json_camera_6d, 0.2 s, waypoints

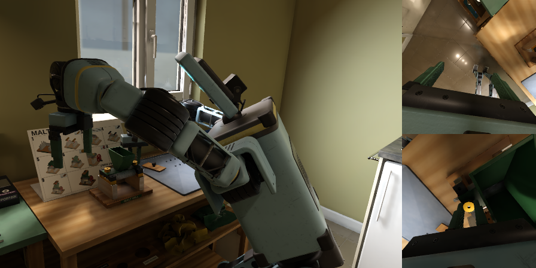R -294 120 1274, -7 96 27, -89 6 -45, 23. L -337 57 764, -7 96 28, 23 -25 94, 110. Base. Camera 627, 7 -96 -28
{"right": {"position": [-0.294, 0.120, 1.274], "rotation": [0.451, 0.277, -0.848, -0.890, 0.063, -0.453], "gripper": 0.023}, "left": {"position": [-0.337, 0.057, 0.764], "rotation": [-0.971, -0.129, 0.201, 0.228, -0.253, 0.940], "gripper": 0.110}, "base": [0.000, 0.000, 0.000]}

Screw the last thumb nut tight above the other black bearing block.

{"right": {"position": [-0.294, 0.119, 1.274], "rotation": [-0.002, 0.277, -0.961, -0.997, -0.070, -0.018], "gripper": 0.015}, "left": {"position": [-0.337, 0.057, 0.764], "rotation": [-0.971, -0.129, 0.201, 0.228, -0.254, 0.940], "gripper": 0.110}, "base": [0.000, 0.000, 0.000]}
